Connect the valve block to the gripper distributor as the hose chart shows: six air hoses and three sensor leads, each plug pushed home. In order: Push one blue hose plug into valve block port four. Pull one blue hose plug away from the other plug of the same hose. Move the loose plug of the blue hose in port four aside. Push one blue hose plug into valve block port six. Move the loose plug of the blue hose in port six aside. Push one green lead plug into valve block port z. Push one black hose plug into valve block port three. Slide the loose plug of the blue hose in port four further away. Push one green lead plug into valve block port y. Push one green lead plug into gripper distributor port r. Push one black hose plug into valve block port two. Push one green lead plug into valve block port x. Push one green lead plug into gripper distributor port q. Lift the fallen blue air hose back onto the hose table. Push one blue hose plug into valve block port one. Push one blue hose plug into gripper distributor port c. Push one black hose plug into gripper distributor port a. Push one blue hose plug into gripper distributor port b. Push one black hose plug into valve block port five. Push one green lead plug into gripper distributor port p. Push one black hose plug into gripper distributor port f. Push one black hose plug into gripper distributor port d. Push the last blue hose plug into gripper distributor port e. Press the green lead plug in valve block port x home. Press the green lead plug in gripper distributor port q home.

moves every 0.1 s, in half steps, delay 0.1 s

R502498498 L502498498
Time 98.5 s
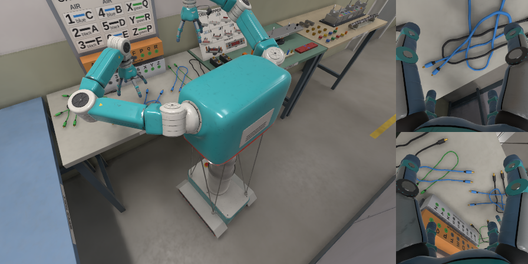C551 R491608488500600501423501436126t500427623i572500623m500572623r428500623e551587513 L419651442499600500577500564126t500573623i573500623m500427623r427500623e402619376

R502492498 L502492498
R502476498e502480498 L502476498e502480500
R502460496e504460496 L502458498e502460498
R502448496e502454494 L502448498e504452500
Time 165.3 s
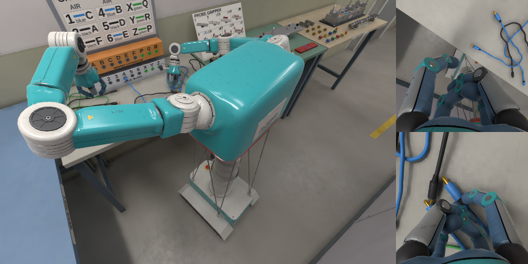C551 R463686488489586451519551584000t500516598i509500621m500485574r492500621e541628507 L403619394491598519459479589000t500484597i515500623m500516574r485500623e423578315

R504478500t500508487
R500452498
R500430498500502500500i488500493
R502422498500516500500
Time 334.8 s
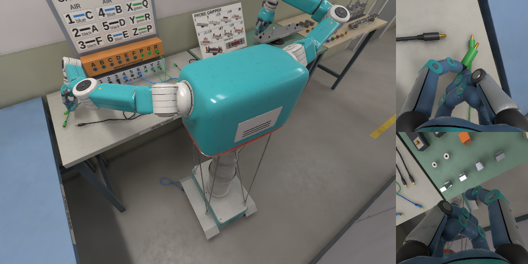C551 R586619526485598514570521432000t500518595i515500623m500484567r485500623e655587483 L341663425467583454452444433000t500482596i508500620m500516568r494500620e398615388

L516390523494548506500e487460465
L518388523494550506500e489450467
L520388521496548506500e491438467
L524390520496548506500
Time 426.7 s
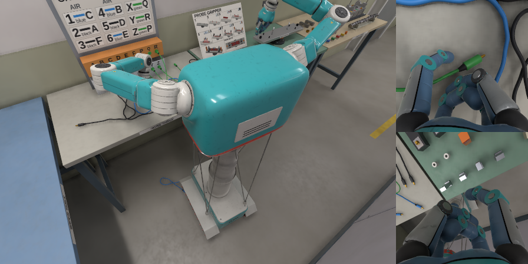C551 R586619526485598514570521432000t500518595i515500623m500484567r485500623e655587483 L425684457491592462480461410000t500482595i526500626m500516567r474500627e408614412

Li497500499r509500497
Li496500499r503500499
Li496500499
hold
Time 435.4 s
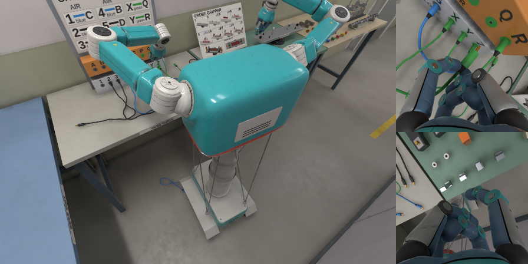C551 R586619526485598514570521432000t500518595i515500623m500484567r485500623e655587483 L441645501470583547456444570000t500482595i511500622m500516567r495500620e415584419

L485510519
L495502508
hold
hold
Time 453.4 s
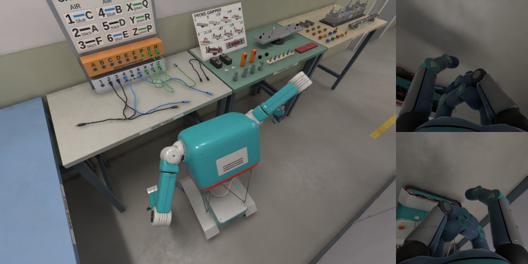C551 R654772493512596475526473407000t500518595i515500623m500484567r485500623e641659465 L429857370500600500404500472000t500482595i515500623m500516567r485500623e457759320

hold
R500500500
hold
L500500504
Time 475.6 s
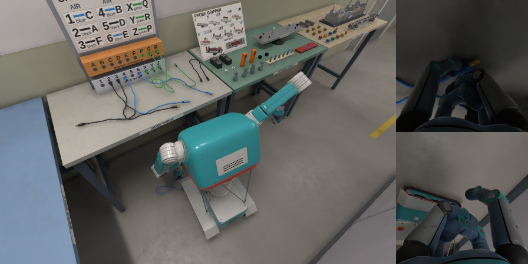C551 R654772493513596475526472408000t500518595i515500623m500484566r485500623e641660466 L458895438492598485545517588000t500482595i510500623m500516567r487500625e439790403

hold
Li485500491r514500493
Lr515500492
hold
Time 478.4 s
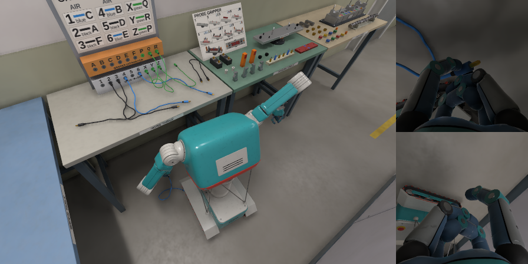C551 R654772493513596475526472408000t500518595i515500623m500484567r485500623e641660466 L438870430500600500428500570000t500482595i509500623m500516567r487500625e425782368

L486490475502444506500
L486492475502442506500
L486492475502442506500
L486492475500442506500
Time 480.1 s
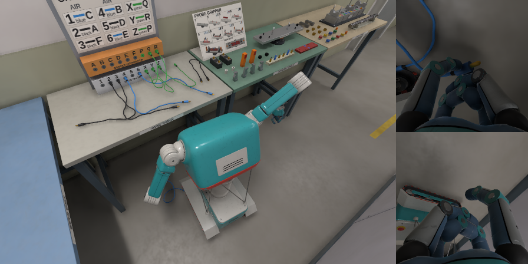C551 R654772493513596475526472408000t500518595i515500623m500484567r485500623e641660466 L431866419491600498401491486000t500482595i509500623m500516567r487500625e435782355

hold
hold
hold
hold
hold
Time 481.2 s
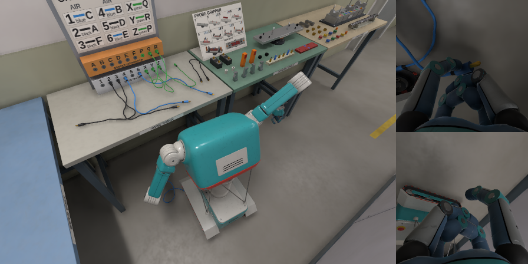C551 R654772493513596475526472408000t500518595i515500623m500484567r485500623e641660466 L431866419491600498401491486000t500482595i509500623m500516567r487500625e435782355

hold
hold
hold
hold
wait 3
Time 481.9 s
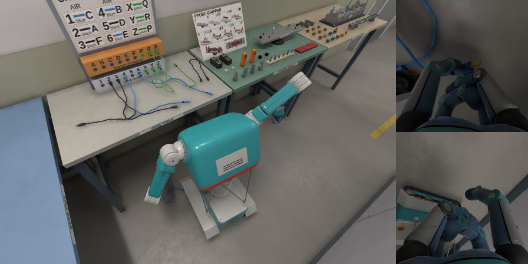C551 R654772493513596475526472408000t500518595i515500623m500484567r485500623e641660466 L431866419491600498401491486000t500482595i509500623m500516567r487500625e435782355

hold
hold
hold
hold
hold
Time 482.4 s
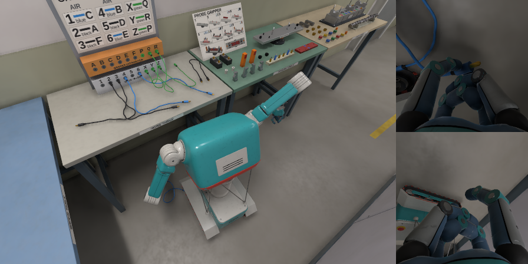C551 R654772493513596475526472408000t500518595i515500623m500484567r485500623e641660466 L431866419491600498401491486000t500482595i509500623m500516567r487500625e435782355

hold
L491490491
L480480479500500502500
L467470466500500506500
L455464457501500508500
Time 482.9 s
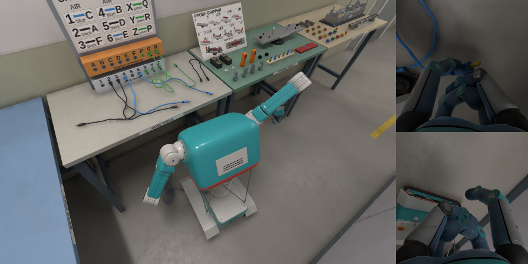C551 R654772493513596475526472408000t500518595i515500623m500484567r485500623e641660466 L429865417490600498401490486000t500482595i509500623m500516567r487500625e434781352

L450460452498500506500
L448456450498500506500
L450456448499500508500
L452456448499498508500
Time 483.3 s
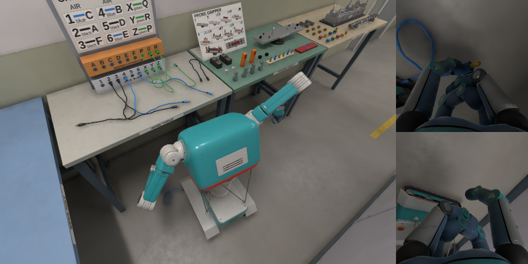C551 R654772493513596475526472408000t500518595i515500623m500484567r485500623e641660466 L419856407485599498402485486000t500482595i509500623m500516567r487500625e429772343

L458456445499498508500e483446457
L463458443499498508500e486442455
L469458440499496508500e495444456
L475456440499494510500e503444456
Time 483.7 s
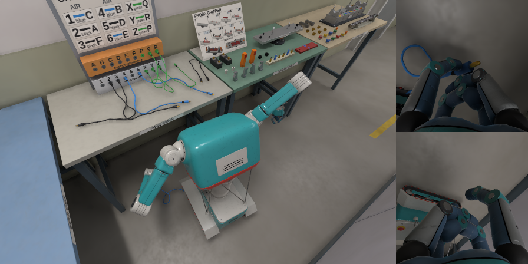C551 R654772493513596475526472408000t500518595i515500623m500484567r485500623e641660466 L409846393479598497404478485000t500482595i509500623m500516567r487500625e425757331

L481456437499494510500
L485458437499496508500
L487458437499494508500
L487458437497494510500
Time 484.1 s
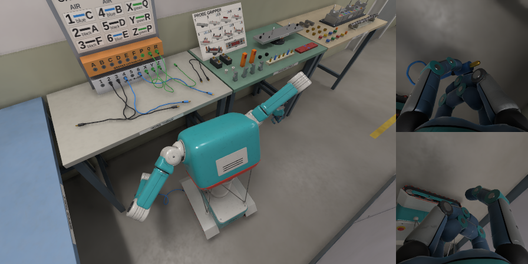C551 R654772493513596475526472408000t500518595i515500623m500484567r485500623e641660466 L405837380472596495406472482000t500482595i509500623m500516567r487500625e428744321

L487458437497494510500
L487458437499494508500
L487458437499494508500
L489460437497494508500e542452469
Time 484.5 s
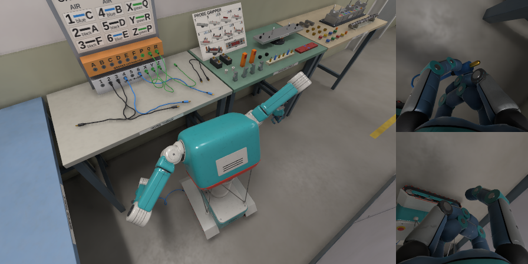C551 R654772493513596475526472408000t500518595i515500623m500484567r485500623e641660466 L402828366466594492409466478000t500482595i509500623m500516567r487500625e434732314

L489460439497496510500e556462470
L490460443499496510500e556464474
L490468453498496506500e545470480
L493476464498496504500e537484487
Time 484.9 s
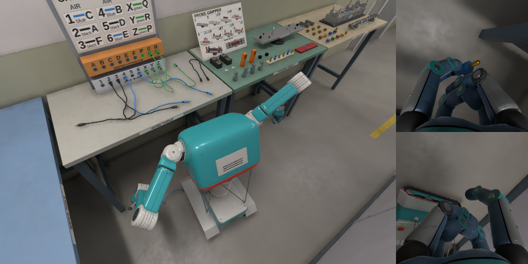C551 R654772493513596475526472408000t500518595i515500623m500484567r485500623e641660465 L399820353461591490412459476000t500482595i509500623m500516566r487500625e445723308

L497488482
L500494494
hold
hold
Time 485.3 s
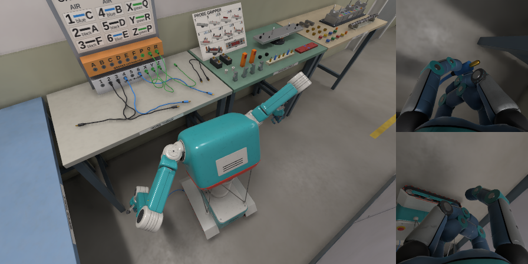C551 R654772493513596475526472408000t500518595i515500623m500484567r485500623e641660465 L399818350460591489413458474000t500482595i509500623m500516567r487500625e448723307

hold
hold
Le506508500
R500496500 Le516512497
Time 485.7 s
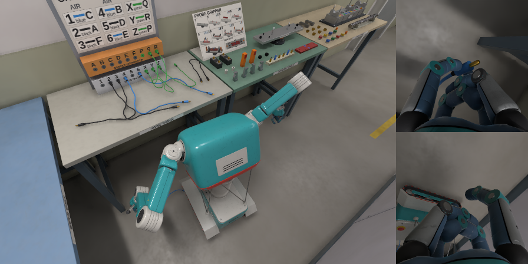C551 R654772493513596475526472408000t500518595i515500623m500484567r485500623e641660465 L399818350460591488413458475000t500482595i509500623m500516567r487500625e448723307

Re494496506 L500496500
R500496500 Le514512499
L500494500e518514499
R500496500e496496506 L500494500e518512499
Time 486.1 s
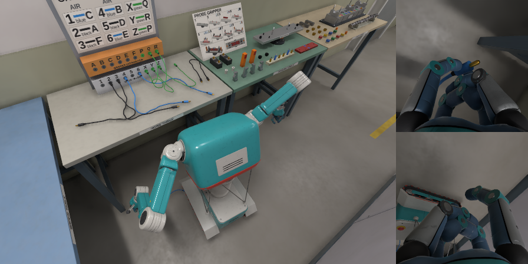C551 R654772493513596475526472407000t500518595i515500623m500484567r485500623e640659466 L399817350460591488413458475000t500482595i509500623m500516567r487500625e452726307

R500494500e494494506 Le514510499
Re496494504 L500496500
R500494500 L500494500e514510499
R500494500 L500492500e516510499
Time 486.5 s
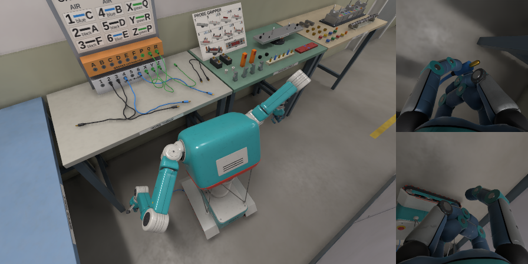C551 R654771493513596475526472408000t500518595i515500623m500484566r485500623e640658467 L399816350460591488413458475000t500482595i509500623m500516567r487500625e455727306

R500492500 L500492500e510506499
R500492500e496494504 L500492500e510506499
R500492500e494492506 L500492500e512506499
R502492500e496492504 L500492500e512506499
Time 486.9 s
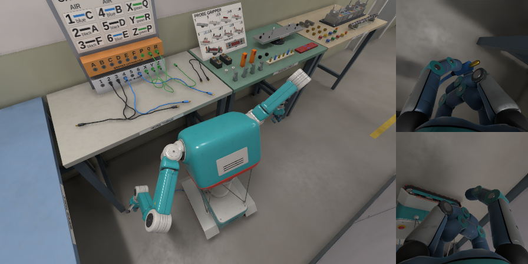C551 R654770493513596475526472407000t500518595i515500623m500484567r485500623e640657467 L399815350460591488413458475000t500482595i509500623m500516566r487500625e457728306

R500492500e498494502 L500492500e512506499
R500492500e500494502 L500492500e512506499
R500490500e500492502 L500490500e510504499
R500490500e500492502 L500490500e510504499
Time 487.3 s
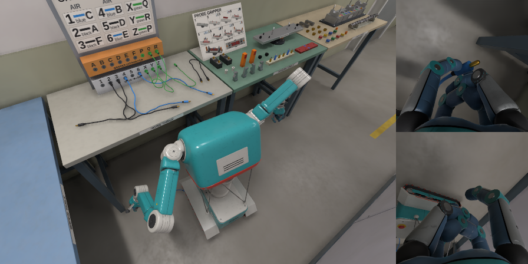C551 R654768493513596475526472407000t500518595i515500623m500484567r485500623e639654468 L399814350459591488413458474000t500482595i509500623m500516567r487500625e460730306

R500490500e500492502 L500490500e510504499
R500490498e500492502 L500490500e510504499
R500490498e500492502 L500490500e510504501
R500490500e500492502 L500490500e510504501
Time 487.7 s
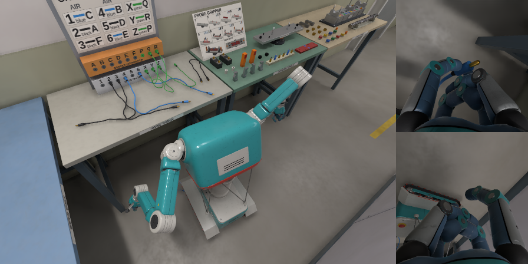C551 R654767492513596475526472407000t500518595i515500623m500484567r485500623e639652468 L399812350459591488413458475000t500482595i509500623m500516567r487500625e462731306

R500490500e500492500 L500490500e510502499
R500488500e500492500 L500488500e510502499
R500488500e500490500 L500488500e510502501
R502488500e502490502 L500490500e508502501
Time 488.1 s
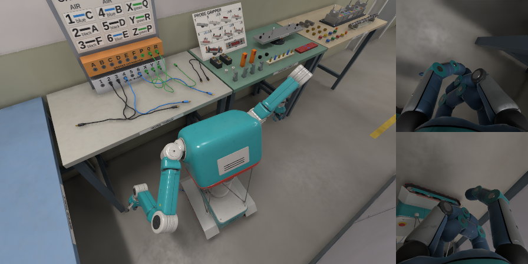C551 R654764493513596475526472407000t500518595i515500623m500484567r485500623e639650468 L399810350459591488413458474000t500482595i503500620m500516567r494500622e464731306

R500500500e500504500 L500500500e498500500
hold
L500500500
hold
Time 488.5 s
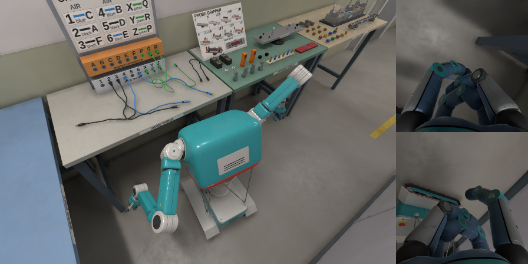C551 R654765493513596475526472407000t500518595i515500623m500484566r485500623e639651468 L399810350459591488413458475000t500482595i503500620m500516567r494500622e464731306

hold
hold
hold
hold
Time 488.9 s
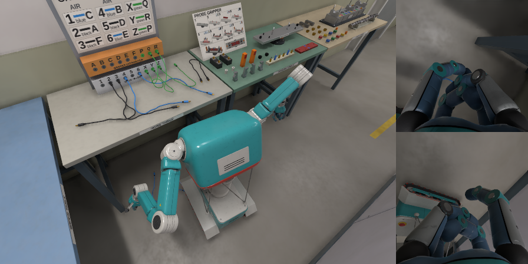C551 R654765493513596475526472407000t500518595i515500623m500484567r485500623e639651468 L399810350459591488413458475000t500482595i503500620m500516567r494500622e464731306

hold
hold
hold
hold
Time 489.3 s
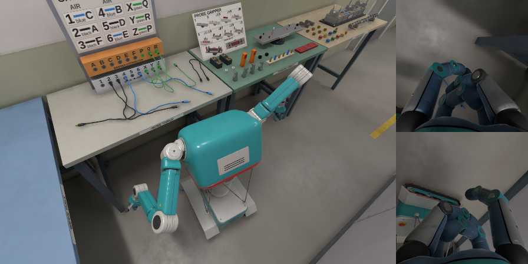C551 R654765493513596475526472407000t500518595i515500623m500484567r485500623e639651468 L399810350459591488413458475000t500482595i503500620m500516567r494500622e464731306

hold
hold
hold
hold
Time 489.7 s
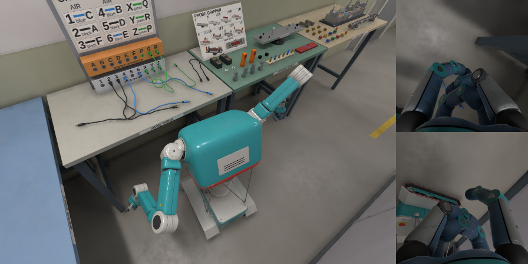C551 R654765493512596475526472407000t500518595i515500623m500484567r485500623e639651468 L399810350459591488413458475000t500482595i503500620m500516567r494500622e464731306

hold
hold
hold
hold
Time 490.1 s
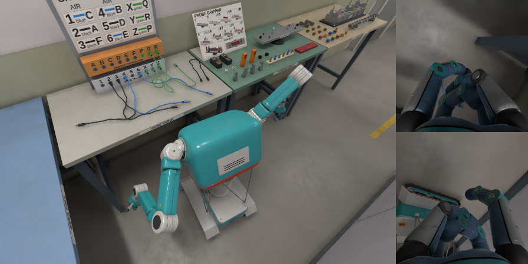C551 R654765493512596475526472407000t500518595i515500623m500484567r485500623e639651468 L399810350459591488413458475000t500482595i503500620m500516567r494500622e464731306

hold
hold
hold
hold
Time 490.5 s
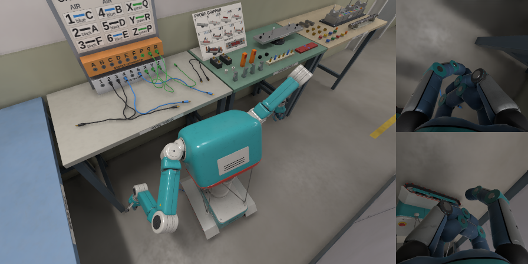C551 R654765493512596475526472407000t500518595i515500623m500484566r485500623e639651468 L399810350459591488413458475000t500482595i503500620m500516567r494500622e464731306

hold
hold
hold
hold
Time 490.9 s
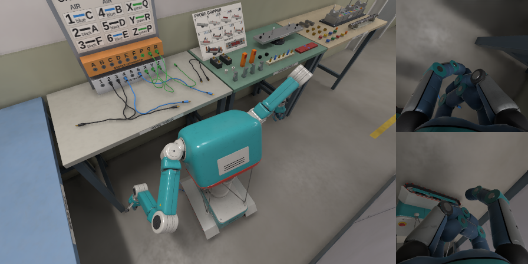C551 R654765493512596475526472407000t500518595i515500623m500484567r485500623e639651468 L399810350459591488413458475000t500482595i503500620m500516567r494500622e464731306

hold
hold
hold
hold
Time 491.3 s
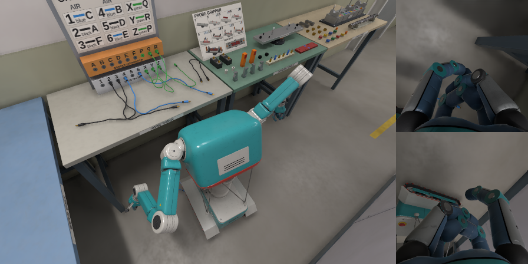C551 R654765493513596475526472407000t500518595i515500623m500484567r485500623e639651468 L399810350459591488413458475000t500482595i503500620m500516567r494500622e464731306

hold
hold
hold
hold
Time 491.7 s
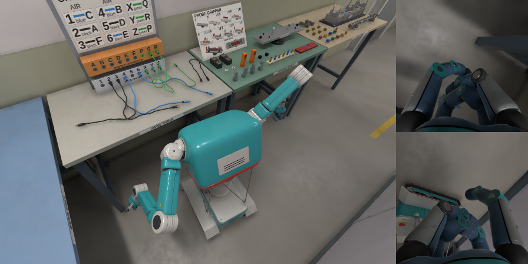C551 R654765493512596475526472407000t500518595i515500623m500484567r485500623e639651468 L399810350459591488413458475000t500482595i503500620m500516567r494500622e464731306

hold
hold
hold
hold
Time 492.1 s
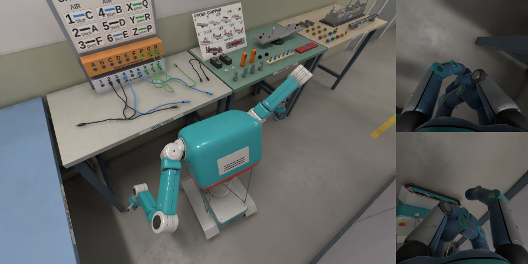C551 R654765493512596475526472407000t500518595i515500623m500484567r485500623e639651468 L399810350459591488413458475000t500482595i503500620m500516567r494500622e464731306

hold
hold
hold
Li501500502r501500500
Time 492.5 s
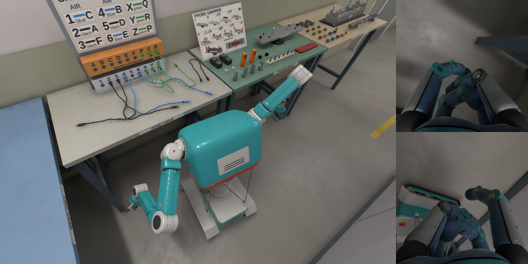C551 R654765493512596475526472407000t500518595i515500623m500484566r485500623e639651468 L399810350459591488413458475000t500482595i503500620m500516567r494500622e464731306

Li510500503r491500501
hold
Li509500502r493500501
Li506500501
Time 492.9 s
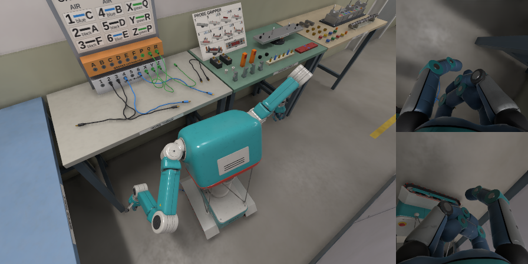C551 R654765493512596475526472407000t500518595i515500623m500484567r485500623e639651468 L399810350459591488413458475000t500482595i510500622m500516567r487500622e464731306

hold
hold
hold
hold
